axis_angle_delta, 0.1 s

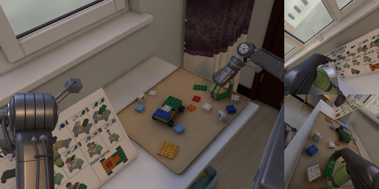R 328 -487 21, -1 0 -100, 58 82 0, 57, tips 15 11 125, 23 83 125, 6 83 125, -10 40 62, -21 39 56. L 532 248 366, 0 0 -100, -100 0 0, 96, tips 15 12 123, 21 -106 124, 4 -106 125, -13 -107 122, -28 -104 102. Base. Camera 116 385 835, 45 -59 -67, -84 -53 -9

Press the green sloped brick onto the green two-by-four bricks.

right position: 0.0 0.0 0.5; gripper: 4.3; thumb: 0.3 3.8 -0.9; index: -0.2 -2.1 -0.3; middle: 0.0 -1.9 -0.5; ring: 0.0 0.0 -0.3; little: 0.0 0.0 -0.2
left position: 0.0 0.0 0.0; rotation: -0.63 -0.78 0.00 0.1
base: 0.0 0.0 0.0
